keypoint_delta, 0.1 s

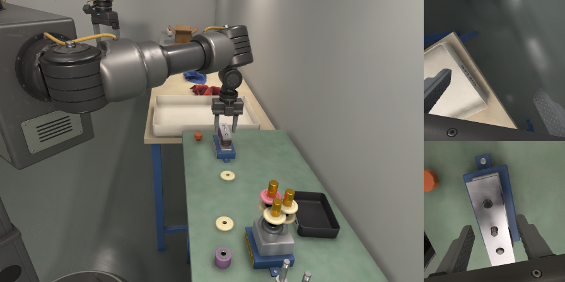R 80 526 973, 0 100 0, 99 0 12, 56. L -412 282 1218, 0 100 0, -81 0 58, 110. Base. Camera 619, 3 51 86, 100 -6 0

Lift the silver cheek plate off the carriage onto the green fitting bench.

R500500499540499505461499495 L500500500 B500500500
